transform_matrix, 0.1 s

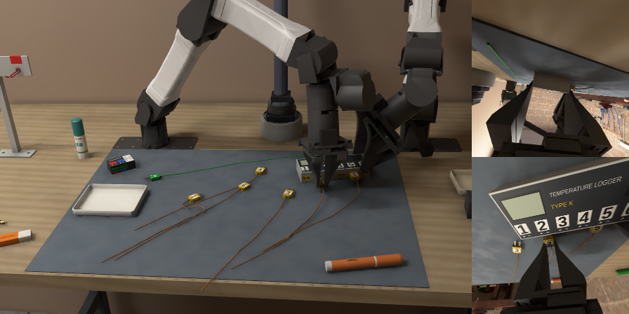R 270 95 21, 30 6 -95, -21 98 -1, 15. L 188 178 25, 16 -78 -61, 98 20 0, 60. Camera 1244 88 585, -88 -14 -46, -13 99 -6
right matrix: -0.931 -0.206 0.301 0.270 -0.198 0.979 0.057 0.095 -0.306 -0.007 -0.952 0.021; gripper: 0.015
left matrix: -0.124 0.980 0.155 0.188 0.599 0.199 -0.776 0.178 -0.791 -0.004 -0.611 0.025; gripper: 0.060

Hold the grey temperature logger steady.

right matrix: -0.935 -0.203 0.290 0.266 -0.201 0.979 0.037 0.092 -0.291 -0.024 -0.956 0.018; gripper: 0.005
left matrix: -0.126 0.980 0.155 0.188 0.598 0.200 -0.776 0.178 -0.791 -0.005 -0.612 0.025; gripper: 0.050
